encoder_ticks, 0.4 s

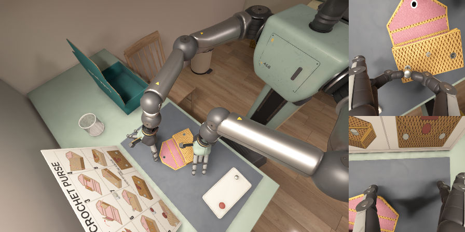R joints 90 9 -96 50 -69 -9 -157, 753 -85 57, 34 1 -94, 30 -95 9, 126, tips 0 -75 145, 23 102 130, 0 74 147, -23 102 130. L joints 102 22 -107 100 -69 0 -126, 555 58 64, 16 -7 -98, -41 -91 0, 13, tips 0 17 129, 23 -91 138, 0 -13 131, -23 -91 138. Torso joints 738. Base. Camera 715 235 801, -20 -47 -86, -87 48 -6
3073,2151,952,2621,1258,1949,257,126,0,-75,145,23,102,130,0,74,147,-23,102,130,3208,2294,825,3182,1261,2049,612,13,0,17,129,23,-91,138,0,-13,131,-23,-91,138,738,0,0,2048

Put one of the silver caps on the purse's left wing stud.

3073,2151,952,2621,1258,1949,258,126,0,-75,145,23,103,129,0,74,146,-23,103,129,3199,2287,821,3166,1267,2046,603,0,0,14,127,23,-91,139,0,-9,128,-23,-91,139,738,0,0,2048
